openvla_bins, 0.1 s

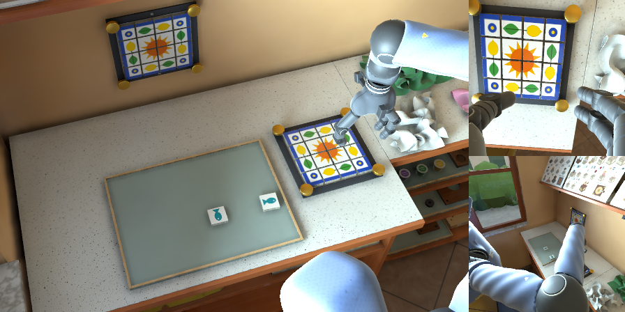R 330 -56 1566, -2 58 81, 95 -25 20, 88, tips 0 -57 176, 15 53 177, -15 53 177. Base. Camera 1358, 1 -59 -81

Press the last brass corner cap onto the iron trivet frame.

118 117 123 128 128 128 184 128 127 129 128 129 128 128 129 128 128 128 128
